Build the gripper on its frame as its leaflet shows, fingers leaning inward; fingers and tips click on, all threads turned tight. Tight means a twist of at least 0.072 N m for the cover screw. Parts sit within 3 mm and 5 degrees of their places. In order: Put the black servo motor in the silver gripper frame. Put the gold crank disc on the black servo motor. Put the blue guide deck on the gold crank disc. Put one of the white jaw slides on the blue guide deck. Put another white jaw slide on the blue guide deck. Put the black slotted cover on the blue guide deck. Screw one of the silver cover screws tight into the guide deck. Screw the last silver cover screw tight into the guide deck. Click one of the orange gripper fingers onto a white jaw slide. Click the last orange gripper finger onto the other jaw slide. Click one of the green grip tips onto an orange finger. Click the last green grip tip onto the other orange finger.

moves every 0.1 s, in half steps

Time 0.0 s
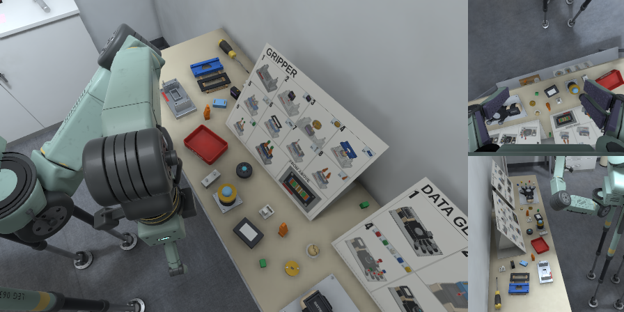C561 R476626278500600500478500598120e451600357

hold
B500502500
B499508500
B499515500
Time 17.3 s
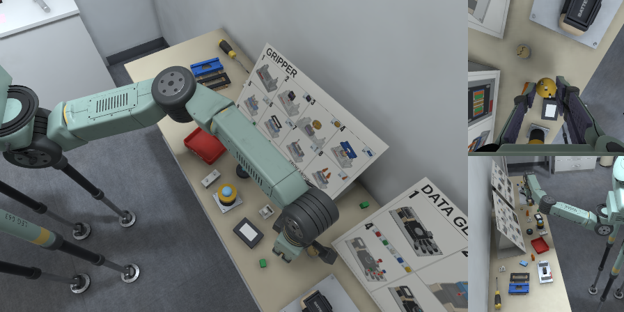C561 R532675284502600500437501423035e472617352

R433490612501510503500
R433498612500510504500
R433500612500508504500
R432498613501508503500
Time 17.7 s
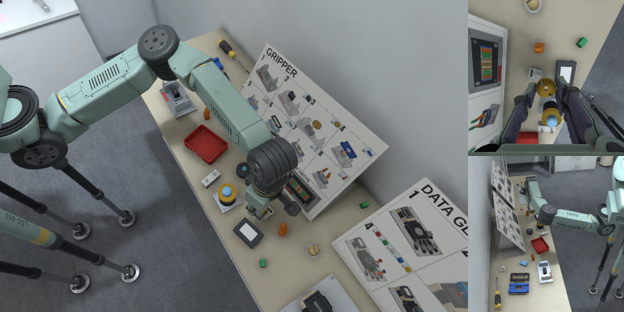C561 R518674308501600500432501427035e462613379

R433498612501510503500
R432498613501510503500
R432500613499508502500
R433500612499508502500
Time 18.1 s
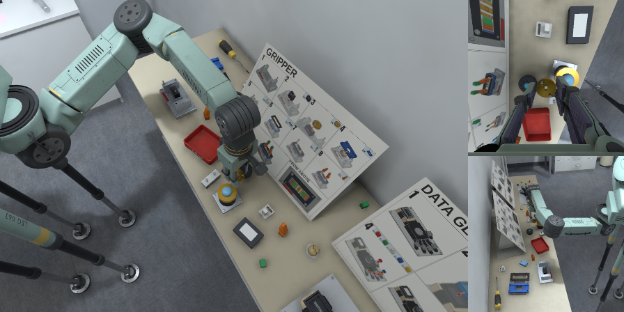C561 R505673329501600500427501431035e444612401

R432500613501508503500e402514579
R435500610501510503500
R435500610501510503500
R435498612501508503500
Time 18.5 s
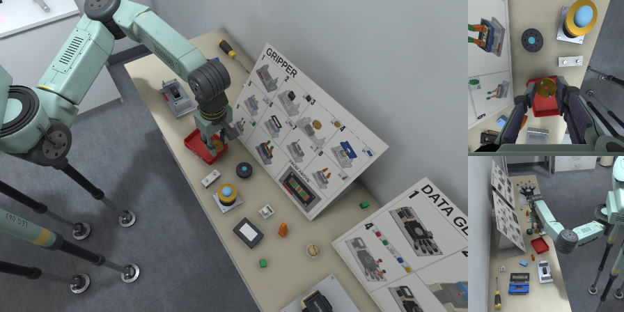C561 R488673356501600500422501437035e421615416

R435498610499508502500
R432500613499508502500
R433500612501510503500
R433498612502510501500
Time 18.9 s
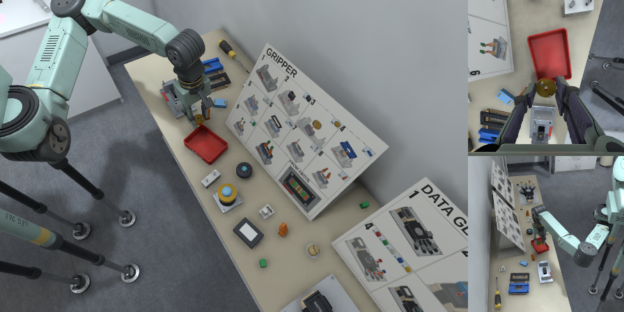C561 R474673379501600500419500442035e396619424

R432498613500508500500
R435498610500508500500
R439502607501508503500
R445506597501508503500
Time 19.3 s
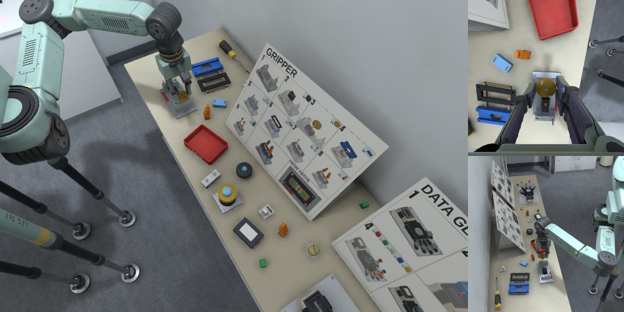C561 R461672400501600500415501447035e372624425

R454512577502506501500
R472524547
R490530515
R499524504
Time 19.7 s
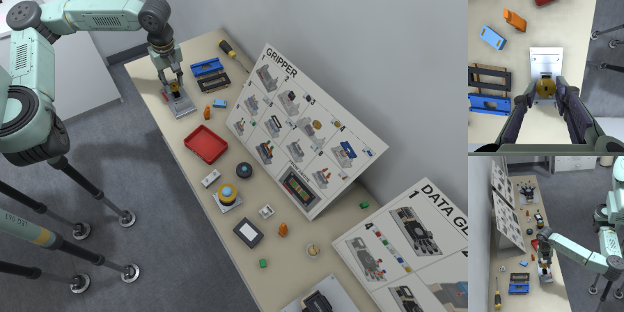C561 R453677414500600500414501450035e364629423

R500512500
hold
hold
hold
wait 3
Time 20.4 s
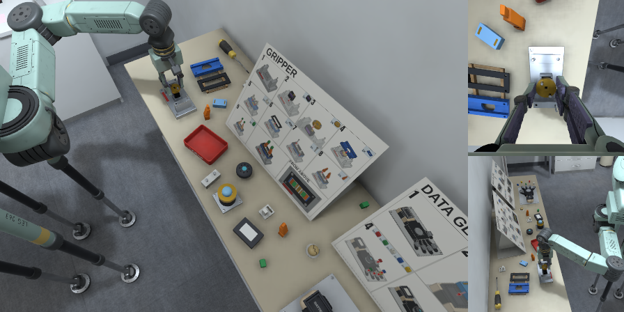C561 R453678414500600500414501450035e364629424

R501502498499502502500
R501504498
R501504498500502500500
R500504500
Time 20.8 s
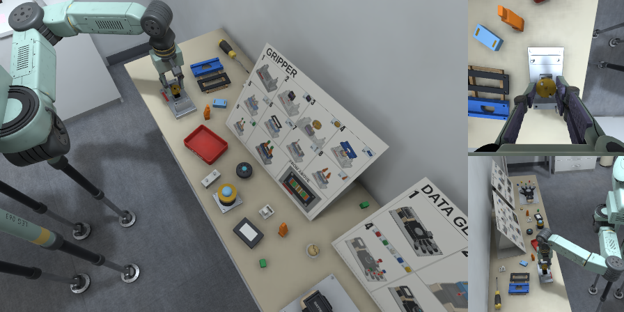C561 R453679414500600500413500451035e364629424

R500508500
R500510500
hold
hold
hold
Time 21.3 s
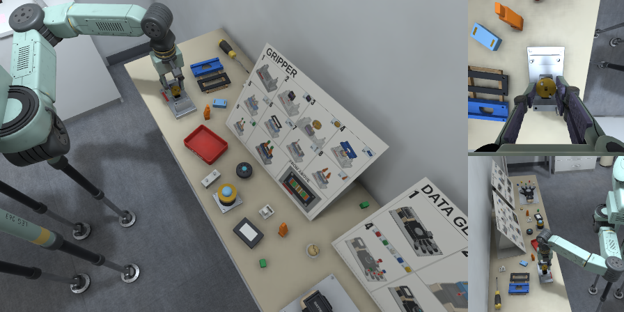C561 R453681414500600500413500451035e364630424

R500506500
R500510500
hold
hold
R500502500500500500536
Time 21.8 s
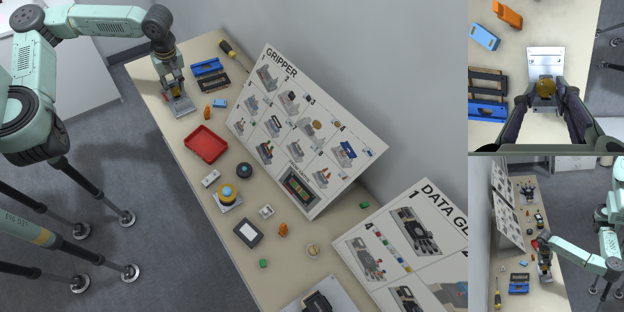C561 R453682414500600500413500451035e364631424

hold
hold
hold
hold
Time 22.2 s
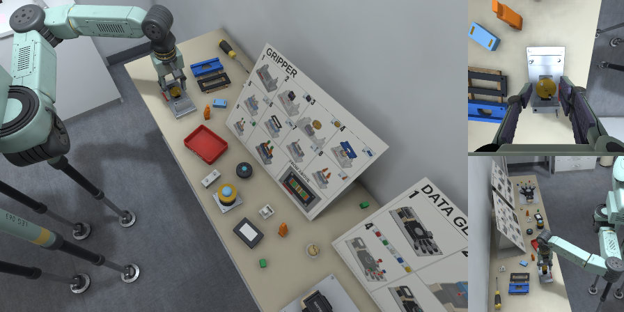C561 R453682414500600500413500451054e364631424

hold
hold
hold
R500498500
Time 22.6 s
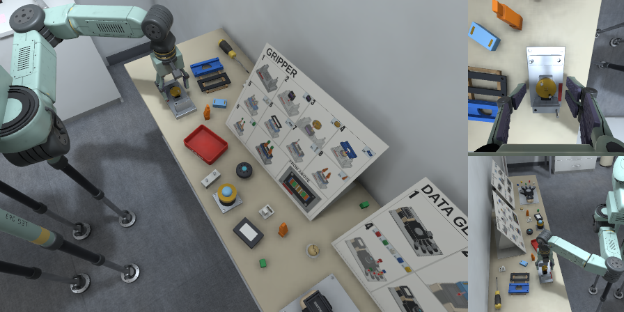C561 R453682414500600500413500451071e364631424

R500486500
R501470503500498500500
R505448508500490500500
R514438520500480500500
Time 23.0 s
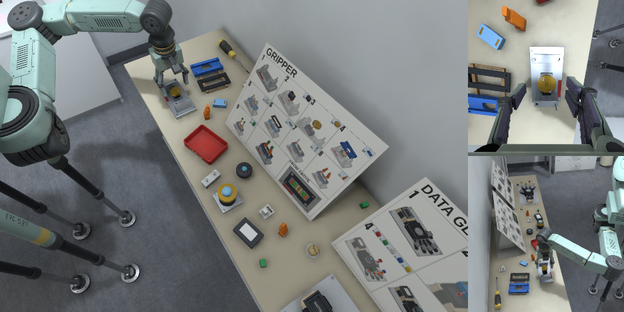C561 R453676414500600500414500448071e364628424

R525464541500458500500
R538500559500438500500
R543518567500430500500
R545518568500428500500
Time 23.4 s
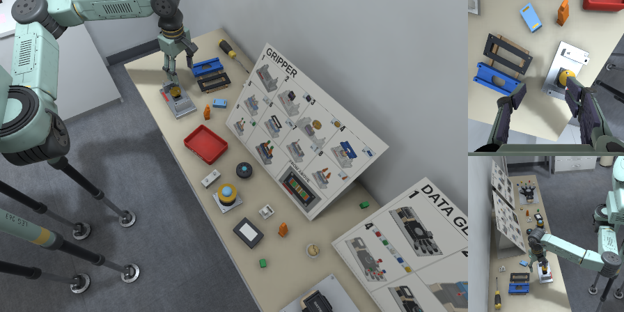C561 R461673426500600500442500419071e371623424

R543518567500430500500
R544520570503428499500
R544522570503428499500
R543522567503428499500
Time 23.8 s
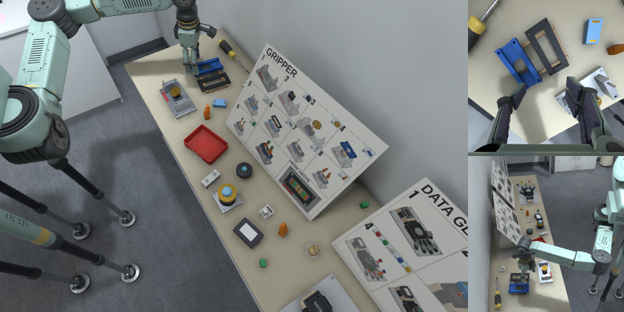C561 R470677441499600499492499400071e382623425

R542524565503432499500
R538528559503438499500
R524530539501460498500
R512528519501480498500
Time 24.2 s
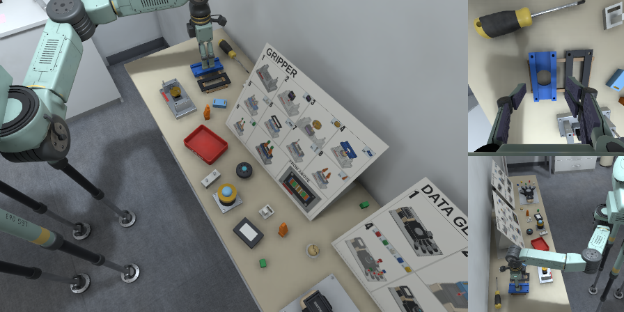C561 R477682452500600499534499406071e391626426

R504520508
R501512503
R500506500502500501500
hold
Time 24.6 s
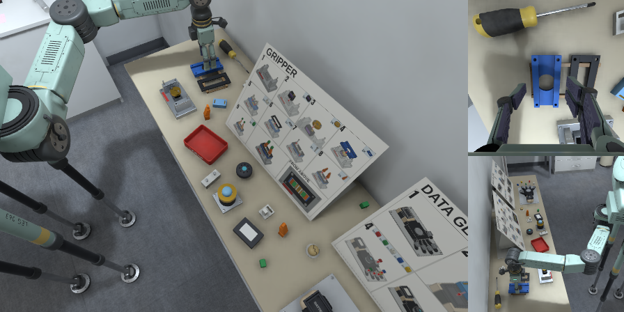C561 R478685454500600500537500407071e392627426

hold
hold
R498514499500500500494
R498528499
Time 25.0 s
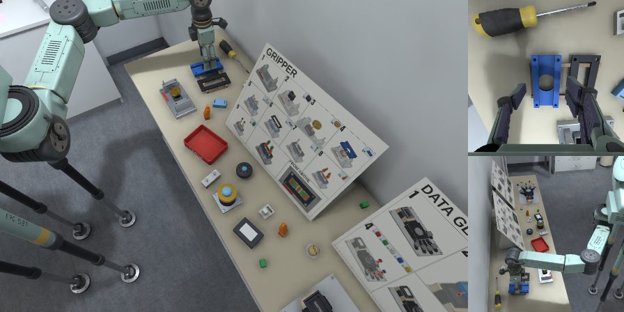C561 R478686453500600500537500407071e392627426

R500534500
R500528500
R501516498
hold
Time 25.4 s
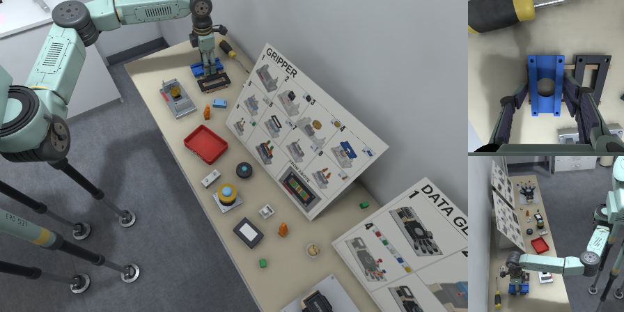C561 R478692453500600500537500407065e392630426

hold
R500500500
R500500500500500500477
hold
hold
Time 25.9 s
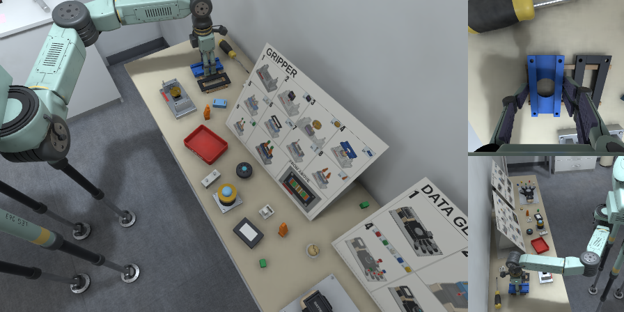C561 R478692453500600500537500407057e392630426

hold
hold
hold
R500498500
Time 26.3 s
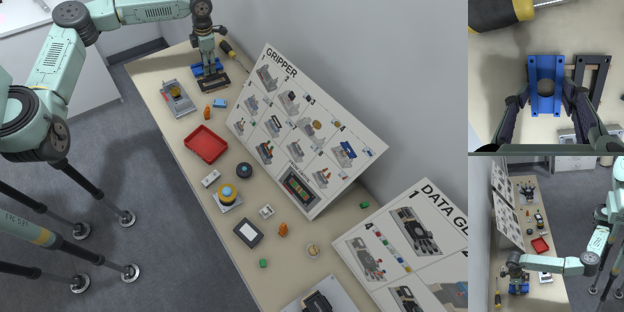C561 R478692453500600500537500407055e392630426

R500482500
R497462497500504500500
R485438477500524500500e477478498
R471424457500546500500
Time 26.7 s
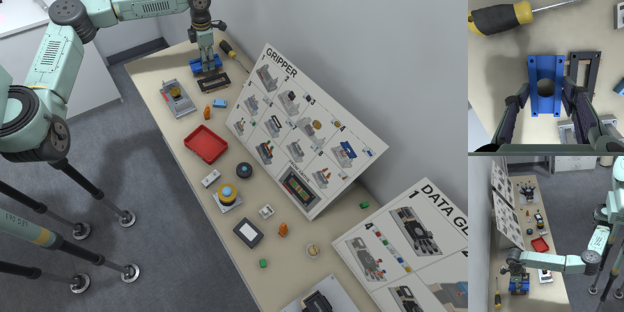C561 R477684451500600500530500405055e390627426

R460434440500562500500
R454456429497574501500
R453476427497578501500
R451482424499580502500
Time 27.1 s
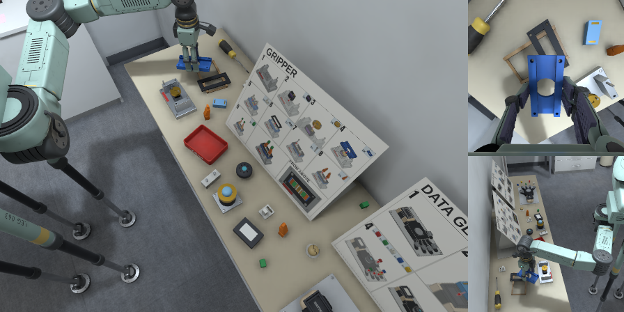C561 R468674437501600501479501402055e378623425

R451486424499578502500
R451488424497580501500
R453492427497578501500
R456498435499570502500
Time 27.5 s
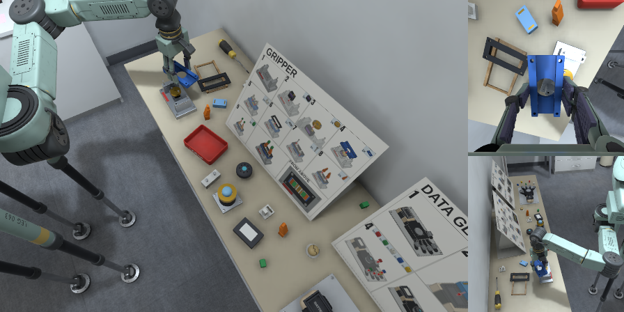C561 R457671421501600501428501430055e368624424

R469510452499550502500
R484520473497528501500
R495518492497510501500
R499512497
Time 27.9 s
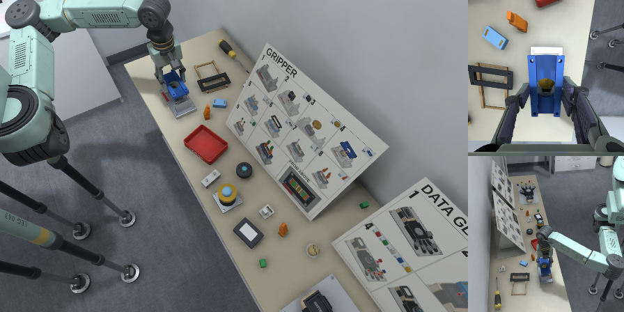C561 R453674414500600500413500450055e364627423

hold
R500500500
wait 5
R500502500
R501504498
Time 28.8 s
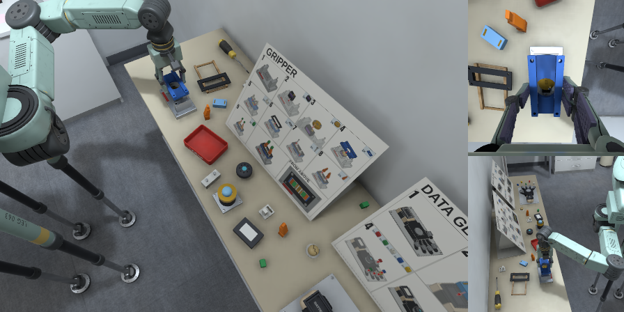C561 R453675414500600500413500450055e364627423

R501506498
R500506500
R500508500
R500510500
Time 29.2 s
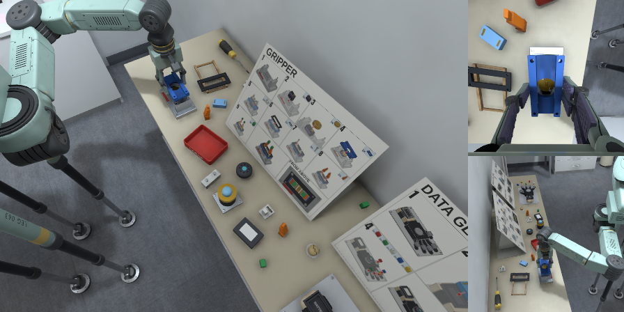C561 R453676414500600500413500450055e364628423

hold
hold
R500500500502500501500
hold
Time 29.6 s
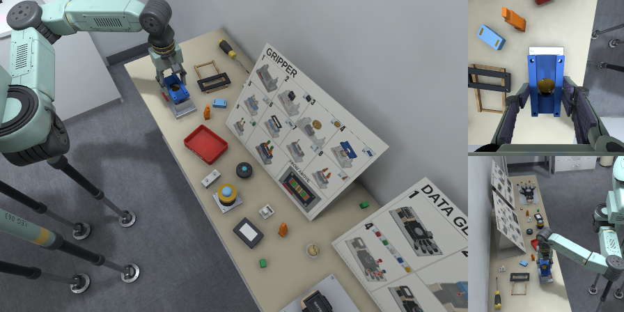C561 R453677414500600500413500450055e364628424

hold
R500504500
R500508500
R500512500
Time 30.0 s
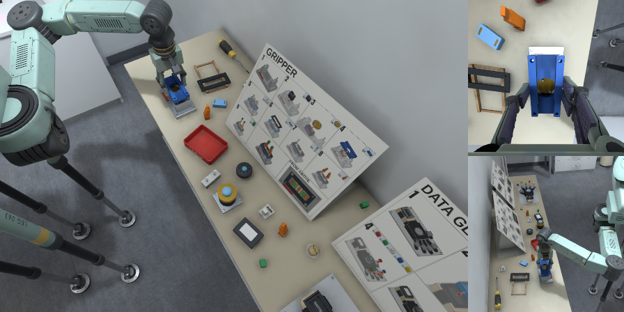C561 R453678414500600501413500450055e364628424

R500514500
R500512500
R500510500
R500508500
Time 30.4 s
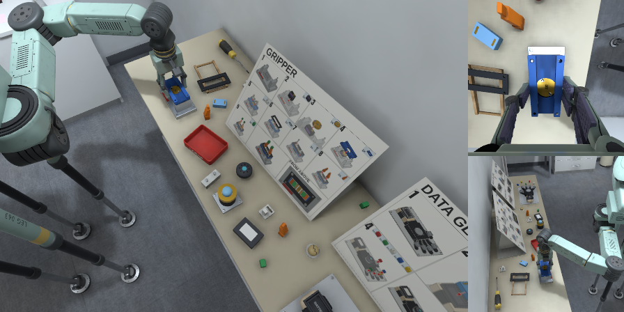C561 R453680414500600501413500450055e364630424

hold
hold
R500500500
R500492500
R500484500
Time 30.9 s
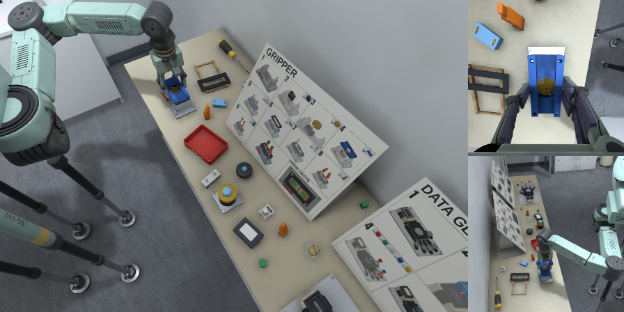C561 R453679414500600501413500450055e364629424

R500478500
R500480500
R500482500
hold
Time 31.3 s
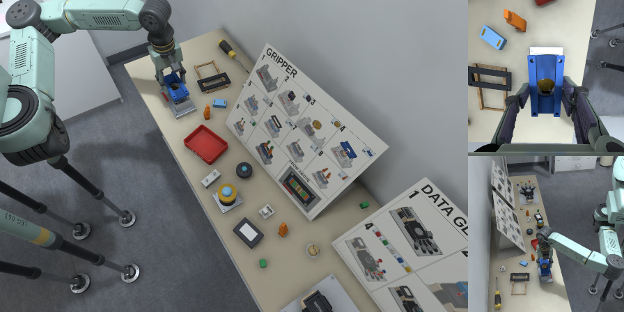C561 R453675414500600501413500450055e364627423

hold
R500500500
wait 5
R500502500
R500506500499500502500
R500508500
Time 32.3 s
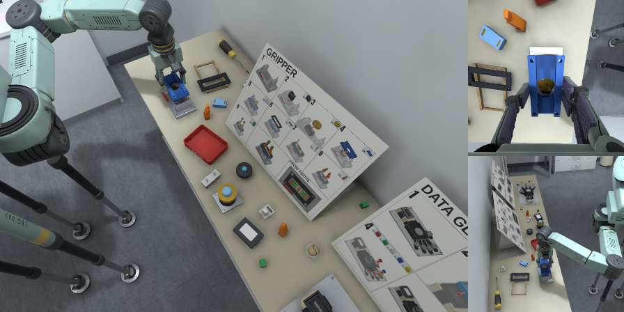C561 R453676414499600501413500450055e364627423

R500510500
hold
hold
hold
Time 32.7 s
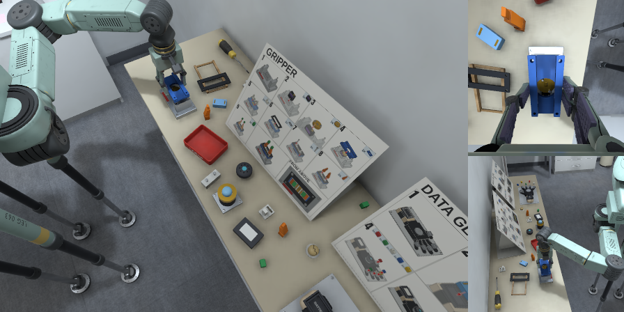C561 R453677414499600500413499450055e365628424

R500504500
R500510500499500497500
R500512500
R500512500
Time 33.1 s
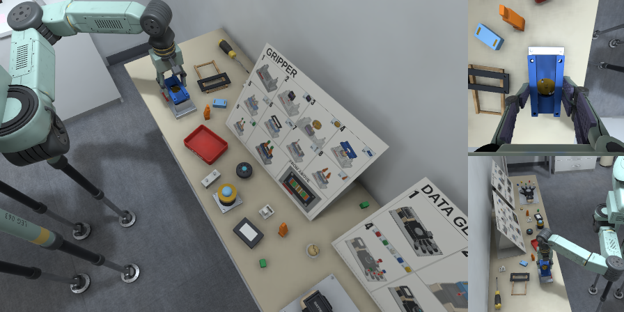C561 R453679414500600500413500450055e364629424

R500512500
R500512500
hold
hold
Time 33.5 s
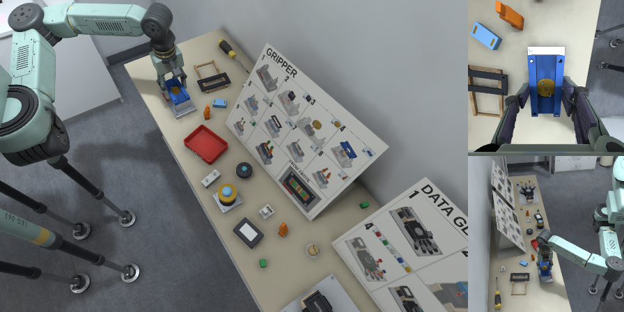C561 R453681414500600500413500450055e364630424

R500502500500500500510
hold
hold
hold
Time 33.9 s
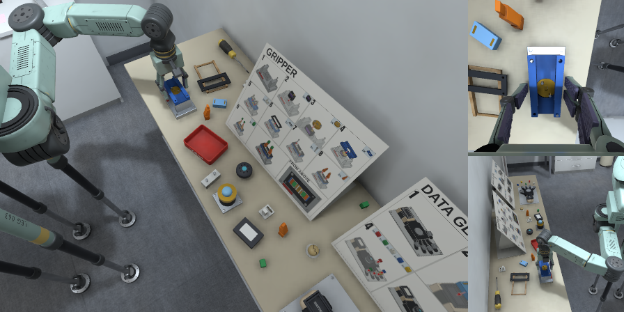C561 R453681414500600500413500450066e364630424

R500496500
R500484500
R504470501
R522454517
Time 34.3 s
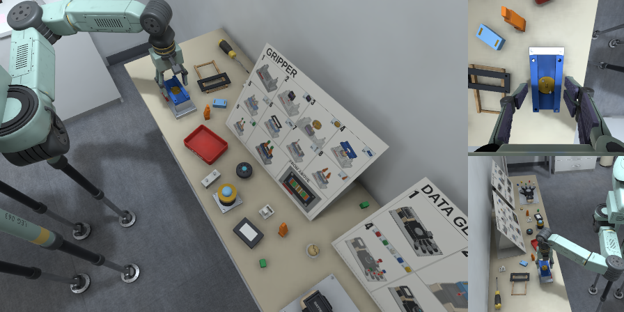C561 R454677414500600500413500450066e364628424

R544446536500498500500
R569462556500494500500
R589482570500494500500
R600500565500494500500
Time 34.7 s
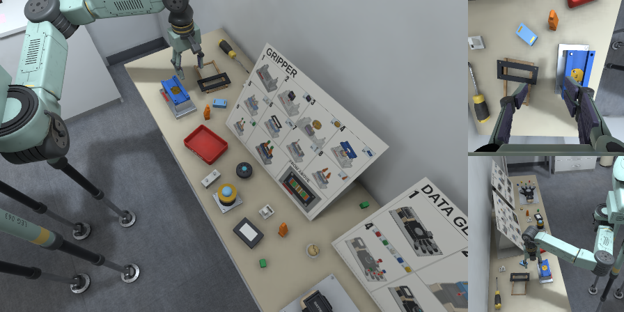C561 R470670427500600499415499447066e378624425

R609508556503494499500
R615514536503494499500
R619520519503494499500
R619526502503494499500
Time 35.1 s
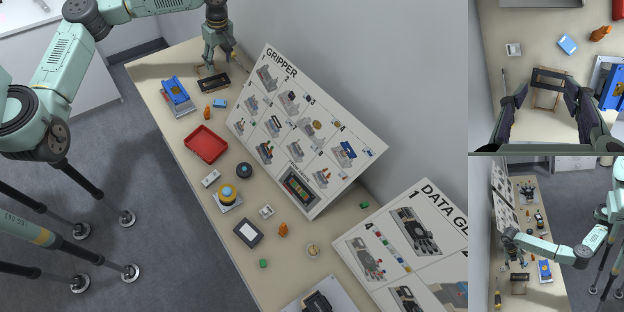C561 R494673434499600499418499443066e403624424

R615530489503494499500
R604532483503494499500
R587534483
R555534489503498497500
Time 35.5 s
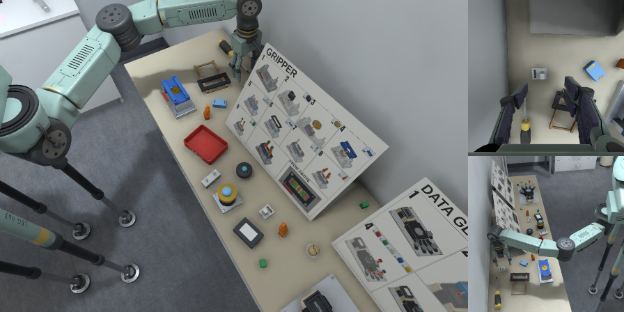C561 R514679431499600499420499441066e425627417

R526532495
R507522498
R502512501
hold
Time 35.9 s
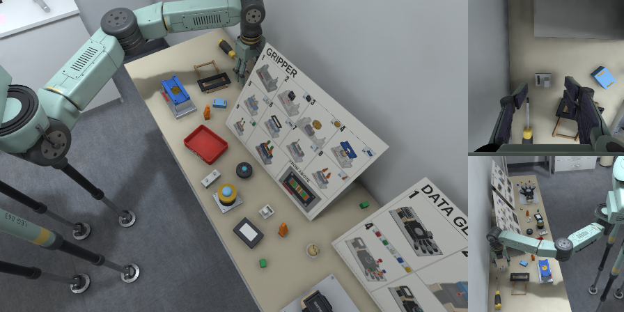C561 R516683430500600500420500440066e427629417

hold
hold
R498516499500498500460
R498532499
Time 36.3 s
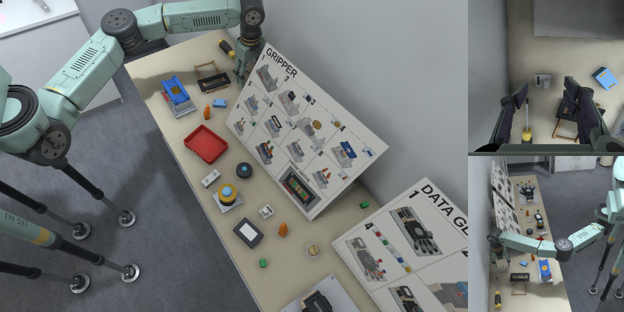C561 R516684430500600500420500440065e427630417

R500538500
R500532500
R500520500
hold
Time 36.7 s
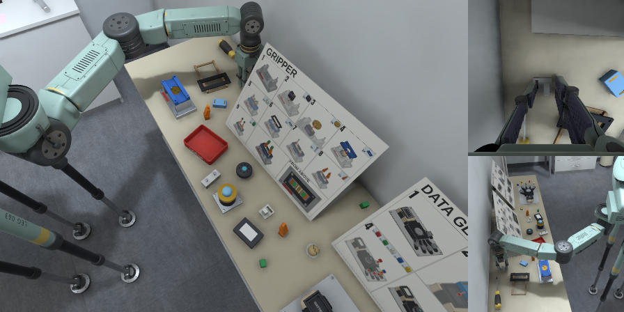C561 R516691430500600500420500440029e427633417

hold
hold
R500498500500500500474
hold
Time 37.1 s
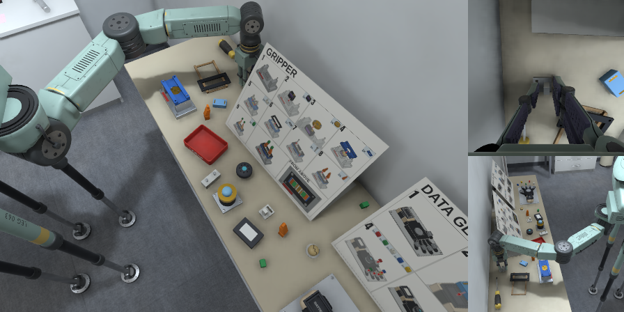C561 R516691430500600500420500440025e427633417

hold
hold
hold
hold
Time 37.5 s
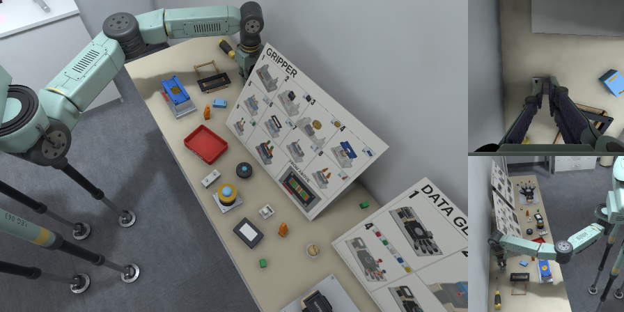C561 R516691430500600500420500440009e427633417

hold
hold
R500498500
R497484501500502500500
R489466507500510500500
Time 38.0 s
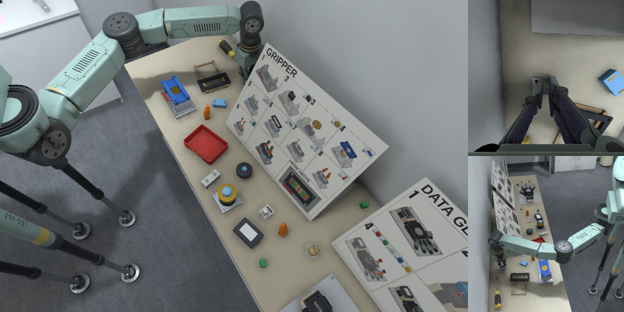C561 R516689431500600500420500440009e427632417

R463446520500530500500
R437434532500552500500e445476522
R416430537500568500500
R405438531499576502500
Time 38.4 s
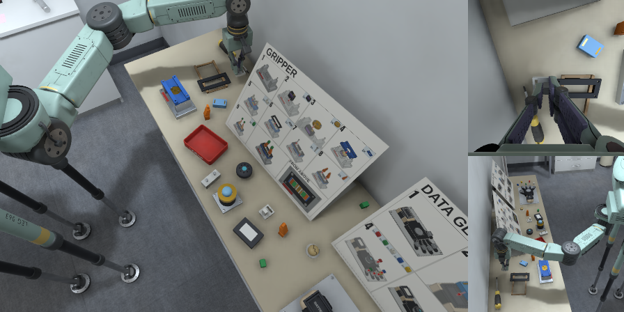C561 R504677436501600501404501470009e415627421

R397450513499578502500
R396466493499576502500
R391478477499578502500e397488513
R386488462499580504500e385482504
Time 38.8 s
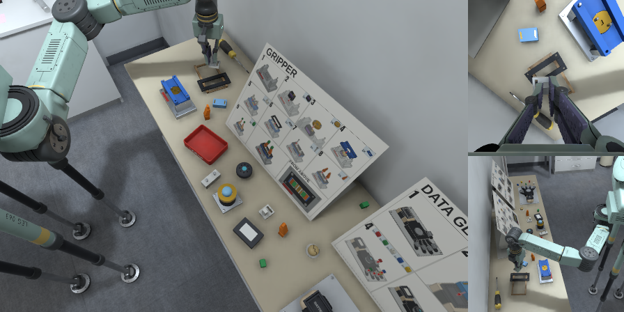C561 R481668436501600501404501528009e392624425

R385494453497578503500e390488497
R387500449497576503500e392498492
R395506450497570501500e391490483
R410510456499560502500e411492480
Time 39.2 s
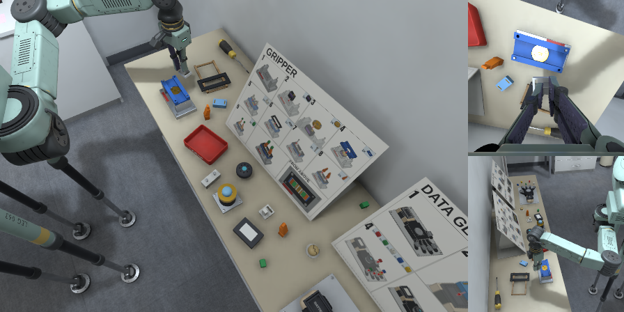C561 R458668425501600501433500575009e368621423

R439520469499542504500e443506487
R470526484497522503500
R489522494
R496510499
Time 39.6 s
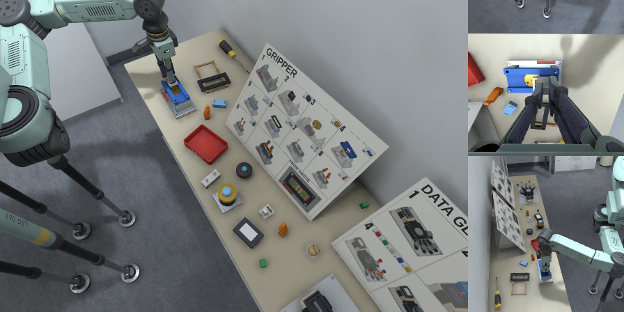C561 R449672421500600500450500587009e360623422

hold
R500502500
hold
hold
